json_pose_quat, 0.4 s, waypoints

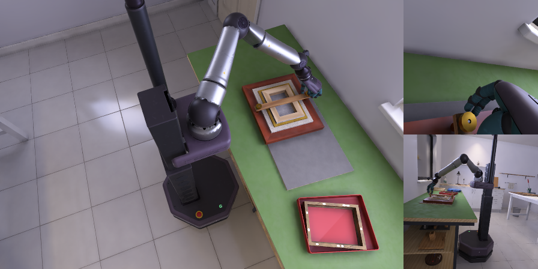R 650 77 914, -1 1 -100, 75 -67 -2, 35, tips 15 22 124, 23 72 125, 6 72 125, -10 40 64, -21 39 59. Base. Camera -83 -459 1989, 12 43 -90, 94 -35 -4
{"arm": {"position": [0.650, 0.077, 0.914], "rotation": [0.008, -0.913, -0.408, 0.003], "gripper": 0.035, "thumb": [0.015, 0.022, 0.124], "index": [0.023, 0.072, 0.125], "middle": [0.006, 0.072, 0.125], "ring": [-0.010, 0.040, 0.064], "little": [-0.021, 0.039, 0.059]}, "base": [0.000, 0.000, 0.000]}

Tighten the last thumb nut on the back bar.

{"arm": {"position": [0.650, 0.077, 0.915], "rotation": [0.002, -0.792, -0.611, 0.002], "thumb": [0.014, 0.021, 0.124], "ring": [-0.010, 0.040, 0.066]}}
